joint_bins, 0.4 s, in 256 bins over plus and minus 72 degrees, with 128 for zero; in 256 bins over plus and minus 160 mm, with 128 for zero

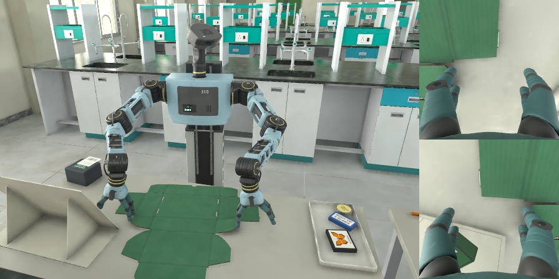R joints 71 23 -74 49 62 -88 -66, 610 -249 38, 0 -16 -99, -2 99 -16, 112, tips 19 -66 131, 19 63 132, -19 63 132, -19 -66 131. L joints 68 30 -71 57 62 -90 -64, 595 283 38, 0 16 -99, -3 99 16, 112, tips 19 66 131, 19 -63 132, -19 -63 132, -19 66 131. Torso joints 667. Base. Camera 1546 243 771, -91 -12 -40, -13 99 -1

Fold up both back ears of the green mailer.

126 133 138 131 139 129 123 255 128 128 128 128 130 127 128 130 127 128 128 128 127 132 138 129 140 129 122 255 128 128 128 128 127 127 128 126 127 128 128 128 128 128 128 128
